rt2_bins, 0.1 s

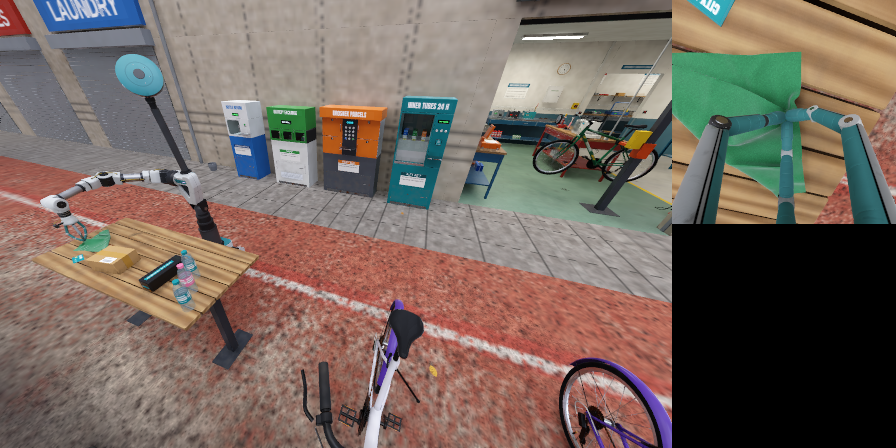R 706 -350 42, 0 0 -100, -23 -97 0, 1, tips 0 -4 199, 8 4 198, -4 7 200. Base. Camera 1321 1812 1046, -79 -28 -54, -34 94 1

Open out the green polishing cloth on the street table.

0 125 130 139 126 123 130 249 128 128 128 128 128 128 128 128 128 128 128 128
